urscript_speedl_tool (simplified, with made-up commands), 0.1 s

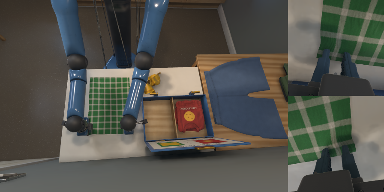R -270 924 91, 0 100 1, 3 1 -100, 23. L -24 924 98, 0 100 0, -3 0 100, 25. Base. Camera 947, 7 95 31, 100 -7 0

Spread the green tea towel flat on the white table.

right: speedl(in_tool([0.000, -0.009, 0.007, 0.00, 0.00, 0.00]), a=5)
right: rq_move(113)
left: speedl(in_tool([0.009, 0.005, 0.005, 0.00, 0.00, 0.00]), a=5)
left: rq_move(115)
set_base([0.000, 0.000, 0.00])
